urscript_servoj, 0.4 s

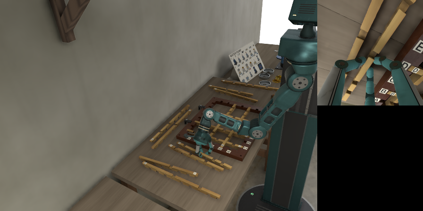R joints 72 20 94 36 -93 124, 279 -393 24, 0 0 -100, -99 12 0, 22, tips 0 -21 153, 16 9 153, -17 10 153. Torso joints 693. Base. Camera 1278 163 1072, -65 -55 -52, -58 81 -12
servoj([1.2482, 0.3562, 1.6350, 0.6198, -1.6300, 2.1709])
rq_move(216)
set_thumb([0.000, -0.021, 0.153])
set_index([0.016, 0.009, 0.153])
set_middle([-0.017, 0.010, 0.153])
set_torso([0.693])
set_base([0.000, 0.000, 0.0000])

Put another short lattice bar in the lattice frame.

servoj([1.2537, 0.3537, 1.6379, 0.6216, -1.6339, 2.1669])
rq_move(223)
set_thumb([0.000, -0.022, 0.152])
set_index([0.016, 0.009, 0.152])
set_middle([-0.010, 0.006, 0.153])
set_base([0.000, 0.000, 0.0004])
